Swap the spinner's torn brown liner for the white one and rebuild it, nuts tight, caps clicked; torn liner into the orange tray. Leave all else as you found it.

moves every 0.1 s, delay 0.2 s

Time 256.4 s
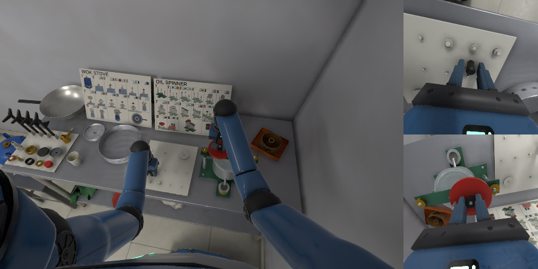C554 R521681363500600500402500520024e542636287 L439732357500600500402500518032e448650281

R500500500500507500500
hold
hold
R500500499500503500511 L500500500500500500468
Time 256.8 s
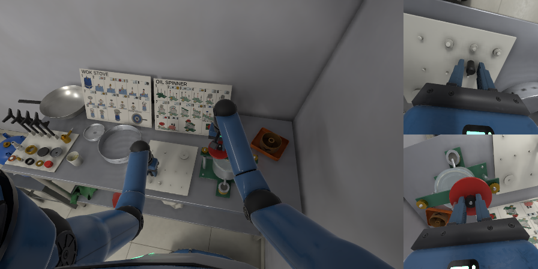C554 R521681363500600500403500524024e542636287 L439732357500600500402500518032e447650281

hold
hold
hold
hold
R500499500
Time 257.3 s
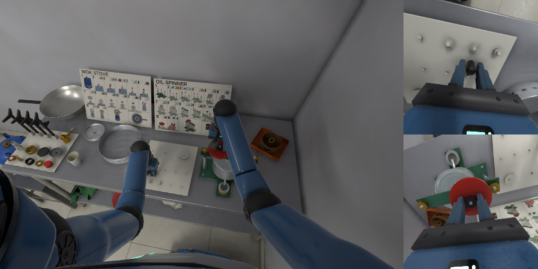C554 R521681363500600500403500526035e542636287 L439732357500600500402500518021e447650281

R500498500 L500498500
R500490500 L500490500
R502482500 L500480499500502500500
R509477499 L503470500500507500500
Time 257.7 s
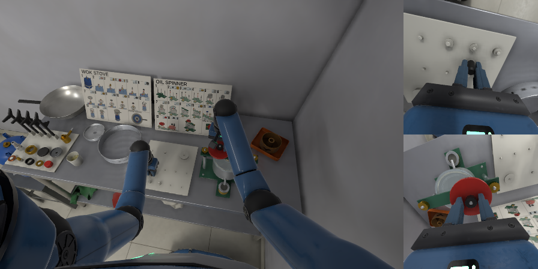C554 R521681363500600499404500527035e542636287 L439732357500600500402500518018e448650281

R518478499 L506463501500513500500
R531487498 L513459503500517500500
R542498496 L521459506499518500500
R547506491 L530463509499518500500
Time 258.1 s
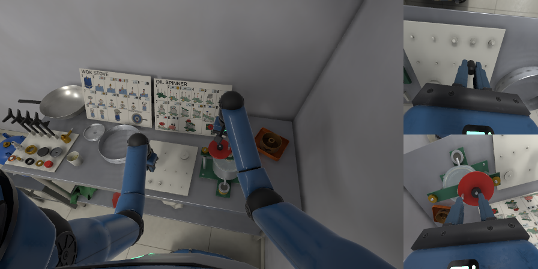C554 R527671363500600500404500527035e544635288 L441717357500600501405500532018e448651278

R547511486 L536468511500518500500
R545515482 L539472511500519500500
R543516479 L540475510499519500500
R541514476 L542477509499518500500
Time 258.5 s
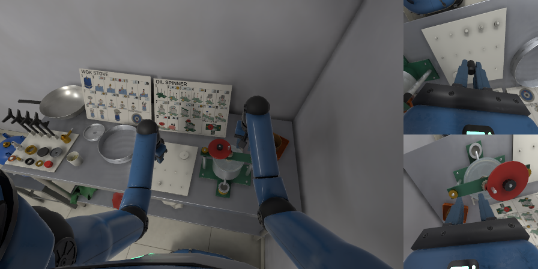C554 R547675358499600500404499527035e552640283 L455702361500600501418499557018e451650280

R540513474 L542477507500518499500
R539511472 L543477505500519499500
R537509472 L543477504500519500500
R532506475 L543477503500518500500
